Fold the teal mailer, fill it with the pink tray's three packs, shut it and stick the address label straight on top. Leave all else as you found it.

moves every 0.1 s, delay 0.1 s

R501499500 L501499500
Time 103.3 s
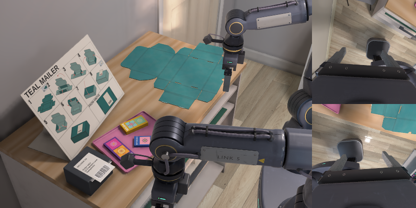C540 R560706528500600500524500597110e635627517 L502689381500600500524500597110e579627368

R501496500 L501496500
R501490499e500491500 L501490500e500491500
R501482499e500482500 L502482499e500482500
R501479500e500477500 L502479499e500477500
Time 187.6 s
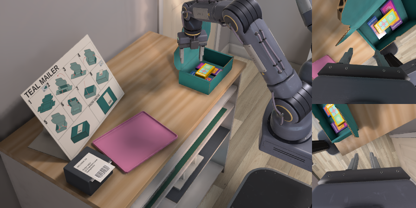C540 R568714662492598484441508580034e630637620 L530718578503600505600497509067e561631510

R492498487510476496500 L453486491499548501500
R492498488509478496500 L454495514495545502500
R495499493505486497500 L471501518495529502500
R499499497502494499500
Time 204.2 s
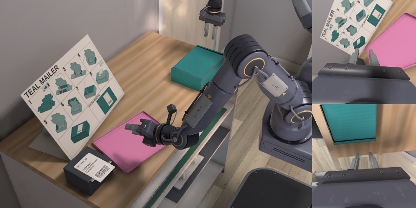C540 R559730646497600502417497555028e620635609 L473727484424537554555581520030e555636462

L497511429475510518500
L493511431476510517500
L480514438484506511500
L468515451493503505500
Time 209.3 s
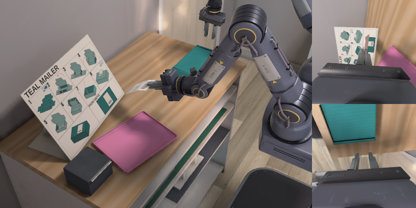C540 R559730646497600502417497556028e620635609 L491719542420535548530594482000e560628487

L539497555499500498500
L541496552498501496500
L544496551497501495500
L546495548496501494500e525494527
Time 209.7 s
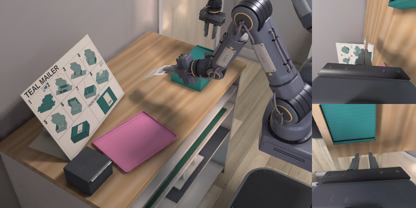C540 R559730646497600502417497556028e620635609 L507718565422539548533592480000e565626502

L548494546496502494500e526494524
L550494545497502494500e527495523
L551494544497501494500e528497524
L550494543497501494500e527499523
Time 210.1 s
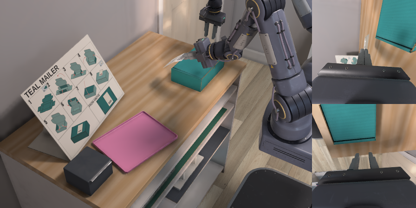C540 R559731646497600502417497556028e620635609 L527716586426548547540588474000e577623513

L550496543497502495500e524502524
L546509540
R499499495 L541522534
R488500478 L526531518501500501500
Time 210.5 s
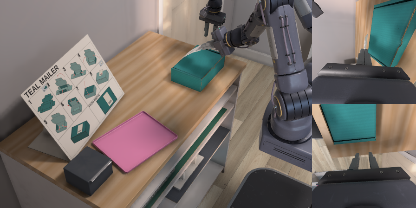C540 R559730646497600502417497556028e620635609 L547718604430554547545584470000e587624524

R477500459 L513533503
R470500447 L505532495
R470500446 L503528495
R471505448 L502521497
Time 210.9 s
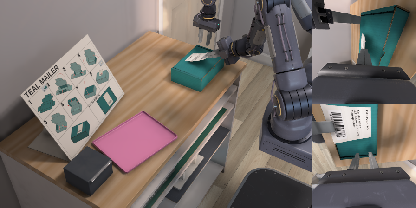C540 R550731630497600502417497555028e616635603 L553731606429553547544585471000e590632538

R473508452 L501515498
R483506468 L501508499
R495502488
L501499499
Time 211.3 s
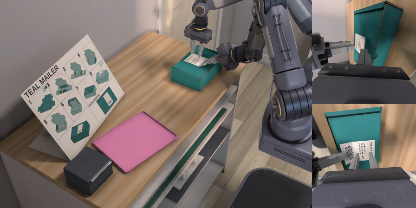C540 R541733614497600502417497556028e609637595 L553737606430553548544585471000e590636543

hold
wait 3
L501499498
hold
L500499498
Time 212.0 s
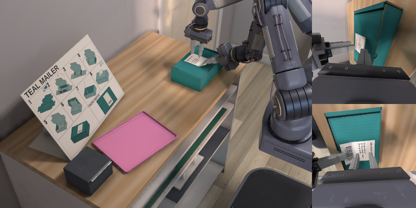C540 R541734614497600502417497556028e609637595 L553737605430553548544585471000e590636543

hold
hold
R500508499
R500516499e492507499 L501499499
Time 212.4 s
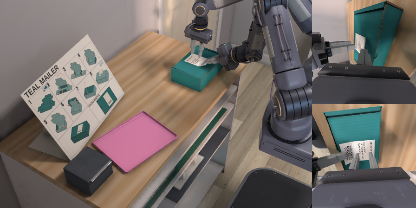C540 R541734614497600502417497556028e609637595 L553737605430553548544585471000e590636542

R501520499500500501500e492508498
R501517499501500502500e494506499 L501499499500500500513
R501510499
R500505499
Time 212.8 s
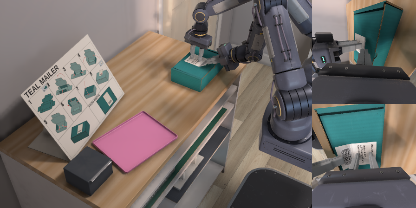C540 R541740614496600502417495556028e607639594 L553737605430553547544585470000e590636542

hold
hold
hold
L502498498
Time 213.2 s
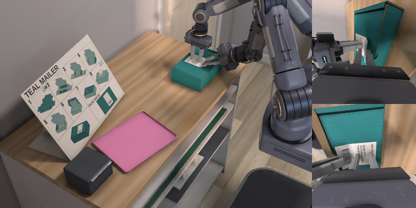C540 R541741614496600502417496556028e607640594 L553737605430553547544585470013e590636542

L506494495
L511489492
L519484487499500499500
R500502499 L522481483499500498500
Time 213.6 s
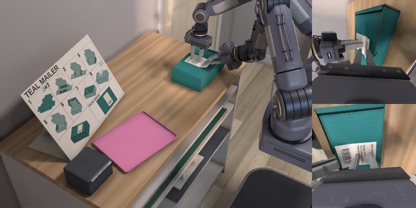C540 R541741614496600502417496556028e606640594 L557734603430553548544585470013e591634541

R503494497500500500500 L516481483498500496500
R508487494500500499500 L505484486497500495500
R517488488 L500489491
R524497483500500500500 L500495496499500499500
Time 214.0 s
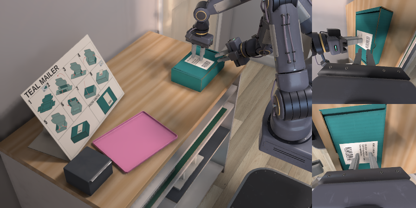C540 R543738612497600502417497556028e608638594 L562727597433558546549581468013e593626531

R519508487
R508515495 L501500500
R502512499
hold
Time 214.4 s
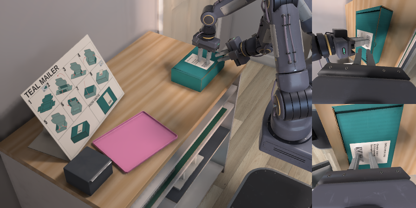C540 R549741609497600502417496556028e611635592 L562727597433559545549581467013e593625529

R501504499
hold
R502500500500500500540 L499499498500500500540
R505479506500500500540 L492494491500500500540
R510457517500500500540 L485488483499500499540
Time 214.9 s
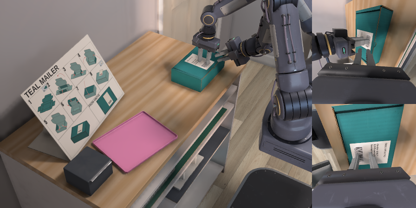C540 R549741609498600502417497556028e611635593 L561726596433559546549581467013e593625529

R518456534500500500540 L482485479499499499540
R527471550500500500540 L481485479499499499540
R531481558500500500528e523494521 L480486480499500499540
R530482556e520496518 L481487481499500499540
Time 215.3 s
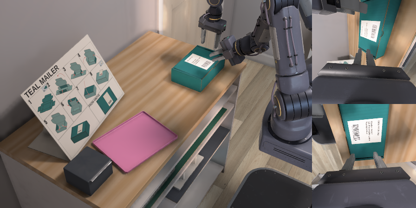C540 R558725625497600502417497556064e622629598 L553721588434561544550580466013e589621519

R520488534 L489491487500500499540
R509495513 L496496494500500499540
L500499498500500500528
hold
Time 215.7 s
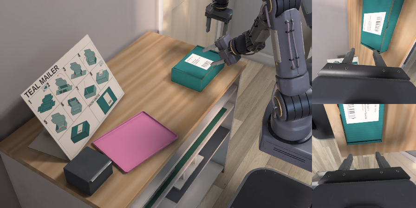C540 R564722638497600501417497556070e628628603 L549718584435562544551579466063e587619511

R500500499
L501500500
hold
hold
hold
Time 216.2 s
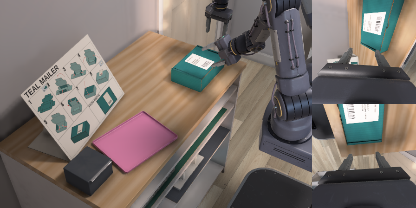C540 R564722638497600502417497556070e628628603 L549718584435562544551579466069e587619511

hold
hold
R500499498
hold
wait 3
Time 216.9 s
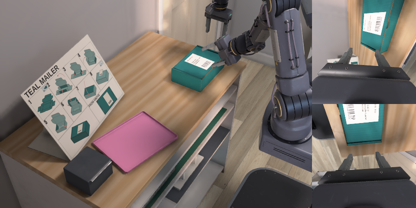C540 R564722637497600502417497556070e628628603 L549718584435562544551579466069e587619511

hold
hold
hold
hold
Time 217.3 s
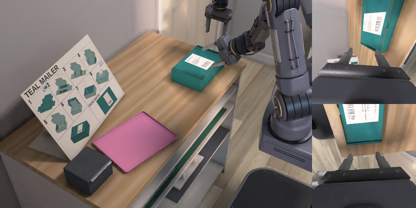C540 R564722637497600502417497556070e628628603 L549718584435562544551579466069e587619511

hold
hold
hold
hold
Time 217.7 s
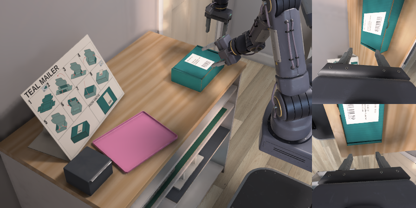C540 R564722637497600502417497556070e628628603 L549718584435562544551579466069e587619511

done
